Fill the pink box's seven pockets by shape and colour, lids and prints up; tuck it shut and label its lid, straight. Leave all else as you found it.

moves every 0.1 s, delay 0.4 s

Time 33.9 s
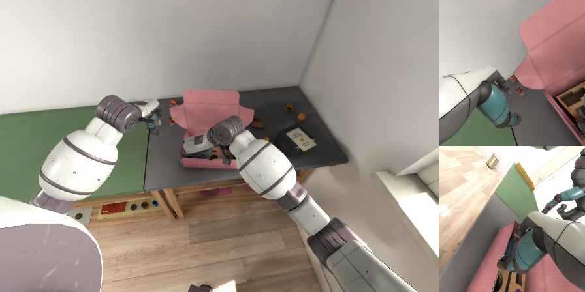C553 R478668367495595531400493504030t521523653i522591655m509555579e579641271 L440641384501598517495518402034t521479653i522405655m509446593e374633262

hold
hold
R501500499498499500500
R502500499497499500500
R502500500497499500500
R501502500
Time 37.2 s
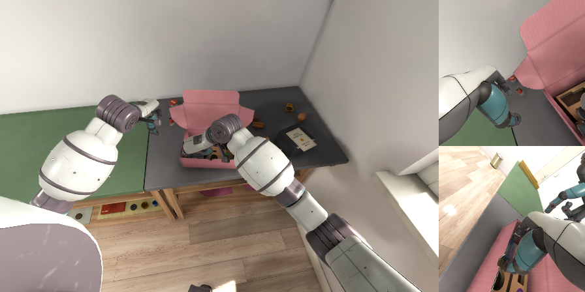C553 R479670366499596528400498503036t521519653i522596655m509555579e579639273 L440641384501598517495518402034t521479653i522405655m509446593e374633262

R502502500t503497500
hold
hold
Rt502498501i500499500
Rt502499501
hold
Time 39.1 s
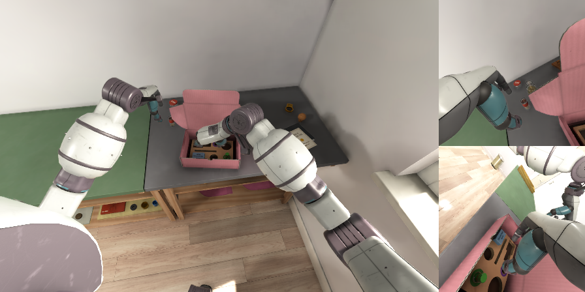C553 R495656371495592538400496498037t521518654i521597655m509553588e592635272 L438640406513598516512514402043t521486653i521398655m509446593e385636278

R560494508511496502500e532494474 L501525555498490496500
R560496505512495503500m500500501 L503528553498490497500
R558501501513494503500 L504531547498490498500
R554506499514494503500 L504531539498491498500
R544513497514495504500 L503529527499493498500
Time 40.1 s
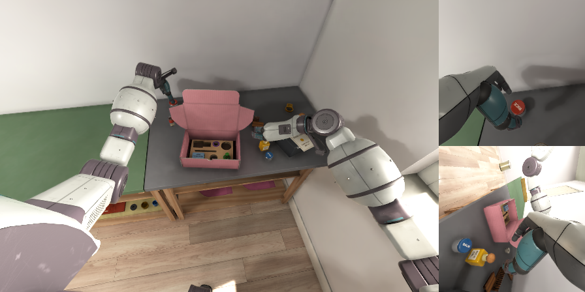C553 R550649379479569569403491479037t521518654i521597655m509554593e623629247 L438661456524597511543499410043t521486653i521398655m509446593e416628314

R500519500
R499509500
hold
hold
L501507500
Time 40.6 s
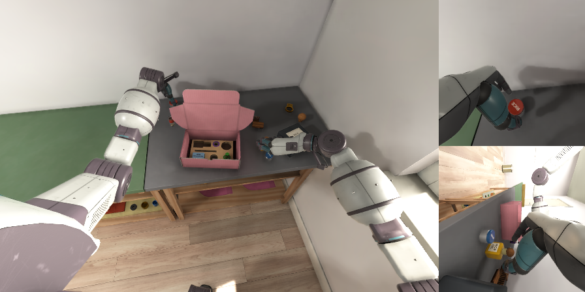C553 R556662378472556578405491471037t521518654i521597655m509554593e620635238 L438666458523597512545500411043t521486653i521398655m509446593e418628315

L502514501t500497500i500502500
R500501500 L502518501t500494500i500505500
L501516501t500491500i500508500
L501510500t500496500i500505500
Lt500497500i500505500
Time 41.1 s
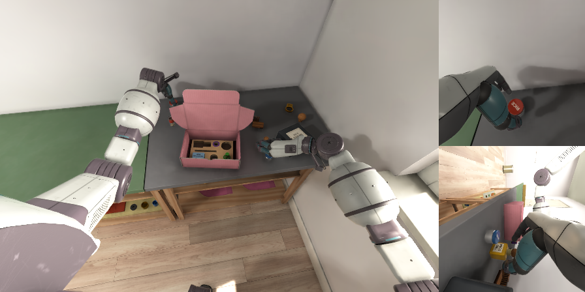C553 R556664378471556578405491471037t521518654i521597655m509554593e619636238 L438668458523597512545500411043t521486653i521398655m509446593e418628315

Lt500497500i501505500
Li501506500
Lt500496500i501506500
Lt500496500i500505500
Lt501500500i500501500
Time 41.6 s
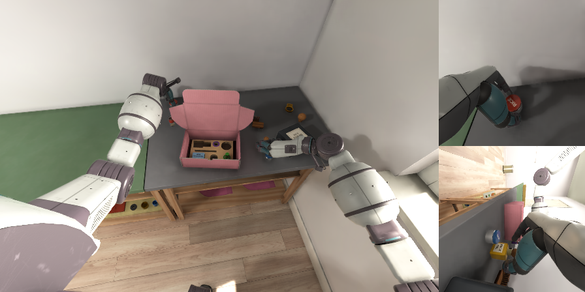C553 R556664378471556578405491471037t521518654i521597655m509554593e619636237 L439673458523597512545500411032t521478653i521406655m509446593e420629314

Lt500497499i500504499m500500499
Lt501493499i501508499m500500496
Lt500490498i501509498
Lm500500496
Lt500489498i501509498m500500496
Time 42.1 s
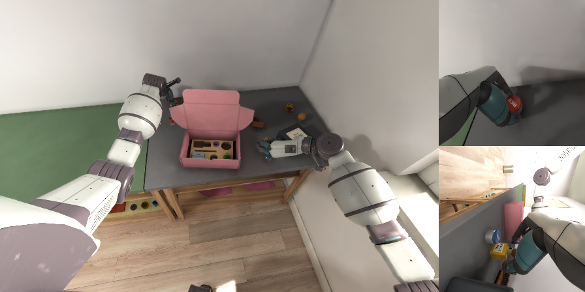C553 R556664378471556578405491471037t521518654i521597655m509554593e619636237 L439673458523597512545500411027t521476654i522411655m509446593e420629314

Lm500500496
Lt501490499m500500496
Lm500500496
L499495499
L499487498m500500496
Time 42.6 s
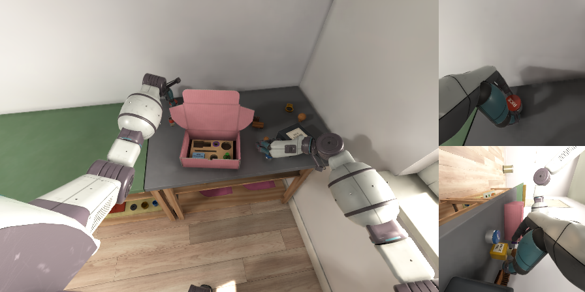C553 R556664378471556578405491471037t521518654i521597655m509554593e619636237 L439673458523597512545500411024t521474653i522413654m509446586e420629314

L496478492500499500500
L493474481499498501500
L488473469500498501500m500498499e477510478
L484472459500498502500
L480473452500498502500
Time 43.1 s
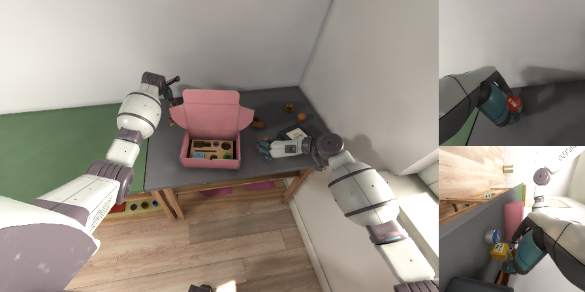C553 R556664378471556578405491471037t521518654i521597655m509554593e619636237 L439670457523597512545501411025t521474653i522413654m509446580e419629314

L480474449500498502500
L482477447499498502500
L483478446499499502500
L485479446499499502500
L488481445499498502500e475505462
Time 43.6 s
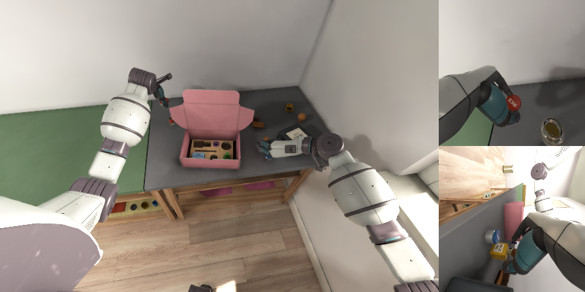C553 R556664378471556578405491471037t521518654i521597655m509554593e619636237 L431656439520597514549503413025t521474653i522413654m509444579e409634302

L492482444499498503500
L496483442499498503500
L502487442499498502500
L509489442499498502500
L518492444499498502500
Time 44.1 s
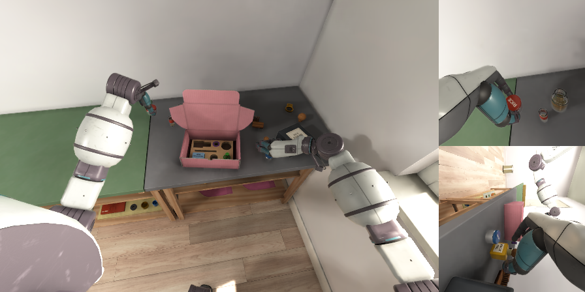C553 R556665378471556578405491471037t521518654i521597655m509554593e619636238 L423646413516598515551505414026t521474653i522413654m509444579e396640283

L527496447499498502500e503509471
L535500452499498501500e509511476
L542504457499498500500e515512481
L547507463499498500500e522514487
L551509469499498500500e527515493
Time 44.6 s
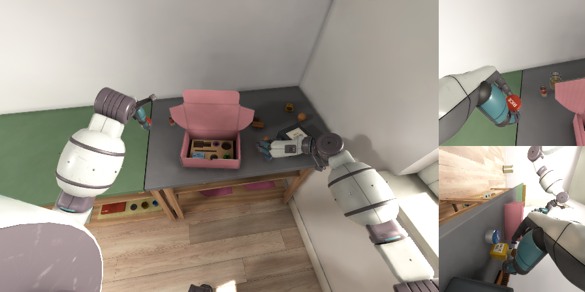C553 R556665378471556578405491471037t521518654i521597655m509554593e619636238 L427640384511598516554508416026t521474653i522413654m509444579e390644264

L554510476499498499500e532515498
L557512483499498499500e536514502
L558512491500498498500e540513507
L558515497499497498500e543513510
L557516505499497497500e545512514
